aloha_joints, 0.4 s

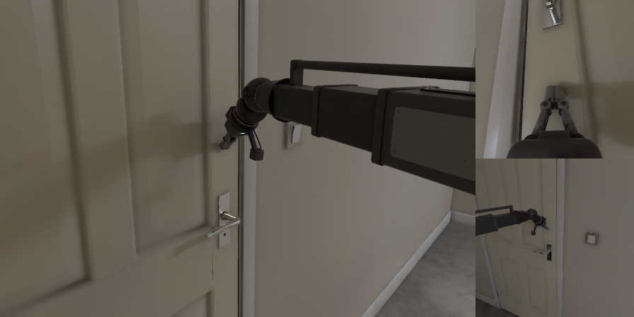R joints 24 120 114 9 -45 -13, 837 -323 1215, 69 -18 -70, 25 97 0, 0. Torso joints 851. Camera 194 389 1444, 62 -74 -27, -76 -65 0
[0.415, 0.120, 0.114, 0.158, -0.788, -0.225, 0.00, 0.851]

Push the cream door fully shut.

[0.465, 0.105, 0.099, 0.216, -0.799, -0.306, 0.07, 0.851]
